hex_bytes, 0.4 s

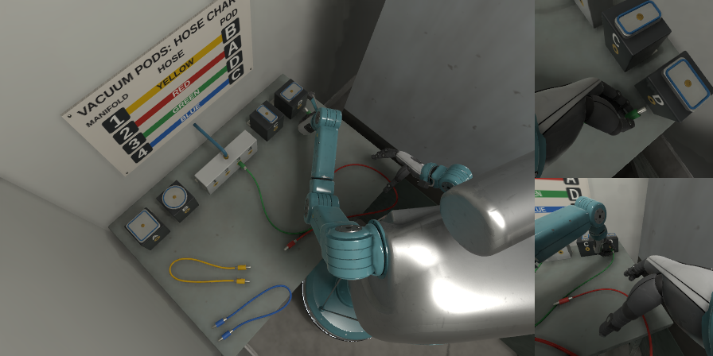R 373 1050 414, -62 77 -12, -18 1 98, 96, tips 15 -12 123, 21 106 124, 4 106 125. L 166 1130 667, 25 60 76, 61 -71 36, 9, tips 14 -34 124, 25 -58 126, 6 -58 125. Base. Camera 1181, 0 94 35, 100 -1 0

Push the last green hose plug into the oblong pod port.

80080080080080080000080080080080080080080080080080880180E82F78D769FFF800800800800800800800800800800800800
